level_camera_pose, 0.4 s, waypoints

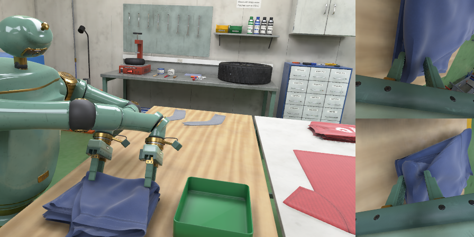R -69 464 809, -6 81 -58, -17 -59 -79, 36. L -257 469 844, -6 81 -58, -17 -58 -80, 36. Base. Camera 525, 1 28 96, 100 -5 0
R483616452494581442483441421036 L436617461494581442483442420036 B500500500

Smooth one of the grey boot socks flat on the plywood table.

R483607458494581441483441421041 L436613465
